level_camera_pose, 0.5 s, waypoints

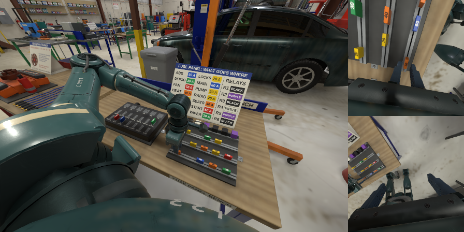R 394 43 44, 0 100 0, 73 0 -68, 110. L 14 415 293, -1 100 0, -42 0 -91, 22. Base. Head 43 40. Camera 483, 0 64 77, 100 0 0
R599511261500600500573500432110 L504604323499600500458500409022 B500500500 E500500

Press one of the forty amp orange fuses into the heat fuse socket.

L503607323500600500458500409016 E499500
